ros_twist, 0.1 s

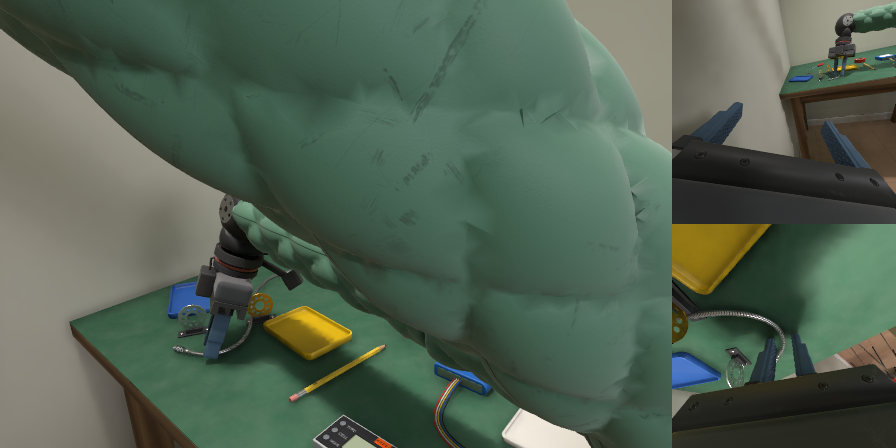R 533 -348 820, -2 38 -93, -100 -7 0, 22. L 408 173 909, 69 -72 -7, -68 -60 -43, 110. Camera -65 -431 1171, 94 -18 -29, -20 -98 -5

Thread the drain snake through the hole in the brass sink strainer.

right_twist: {linear: {x: -0.004, y: 0.001, z: -0.022}, angular: {x: 0.00, y: 0.00, z: 0.00}}
right_gripper: {position: 0.022}
left_twist: {linear: {x: 0.000, y: 0.000, z: 0.000}, angular: {x: 0.00, y: 0.00, z: 0.00}}
left_gripper: {position: 0.110}
